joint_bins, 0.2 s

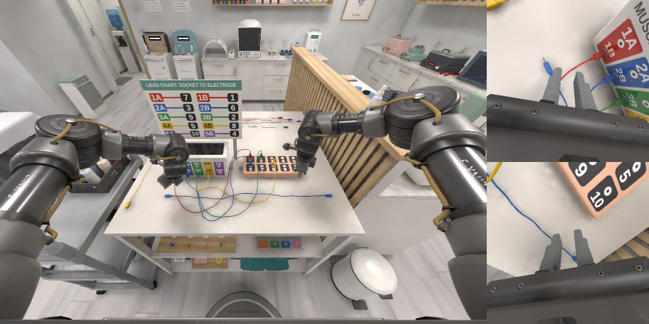R joints 99 20 -127 79 -60 1 -94, 632 -268 125, 17 -15 -97, 88 -41 22, 21. L joints 89 25 -119 89 -78 -29 33, 596 333 97, 32 44 -84, 81 -59 0, 21. Torso joints 853. Base. Head 0 45. Camera 131 0 692, 71 0 -71, 0 -100 0

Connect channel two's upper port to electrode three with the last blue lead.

125 124 125 123 110 127 111 49 132 117 116 122 125 144 156 48 127 128 128 128 128 128
